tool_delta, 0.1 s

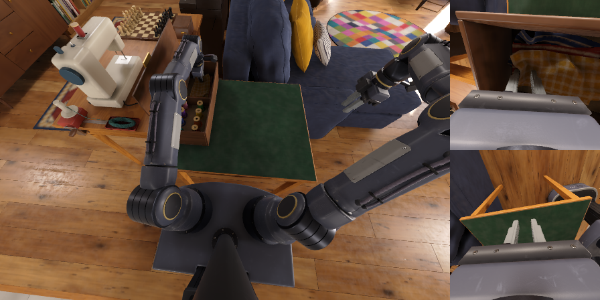R 492 472 422, -20 98 4, -17 0 -98, 26. L -135 595 742, 2 96 29, -8 29 -95, 24. Base. Head 6 64. Camera 655, 0 90 43, 100 0 0

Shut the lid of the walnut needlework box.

L500499498500500500500 B500500500
